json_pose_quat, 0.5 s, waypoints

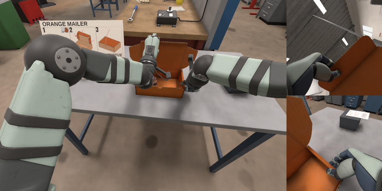R 631 -128 57, 53 51 -68, 25 -86 -45, 10, tips 13 26 104, 17 47 105, 3 50 105, -10 48 102. L 689 22 235, 97 -10 -24, -24 0 -97, 0, tips 13 -33 104, 17 -43 105, 4 -44 104, -11 -43 104. Base. Camera 132 10 495, 67 9 -73, 12 -99 0
{"right": {"position": [0.631, -0.128, 0.057], "rotation": [0.261, -0.915, -0.050, -0.304], "gripper": 0.010, "thumb": [0.013, 0.026, 0.104], "index": [0.017, 0.047, 0.105], "middle": [0.003, 0.050, 0.105], "ring": [-0.010, 0.048, 0.102]}, "left": {"position": [0.689, 0.022, 0.235], "rotation": [0.408, -0.535, 0.577, -0.464], "gripper": 0.000, "thumb": [0.013, -0.033, 0.104], "index": [0.017, -0.043, 0.105], "middle": [0.004, -0.044, 0.104], "ring": [-0.011, -0.043, 0.104]}, "base": [0.000, 0.000, 0.000]}

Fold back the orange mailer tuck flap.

{"right": {"position": [0.635, -0.131, 0.056], "rotation": [0.266, -0.914, -0.049, -0.303], "gripper": 0.000, "thumb": [0.014, 0.045, 0.097], "index": [0.017, 0.036, 0.101], "middle": [0.004, 0.043, 0.102], "ring": [-0.011, 0.046, 0.101]}, "left": {"position": [0.682, 0.017, 0.214], "rotation": [0.426, -0.520, 0.562, -0.482], "thumb": [0.015, -0.050, 0.096], "index": [0.017, -0.033, 0.101], "middle": [0.004, -0.040, 0.102], "ring": [-0.009, -0.034, 0.099]}}
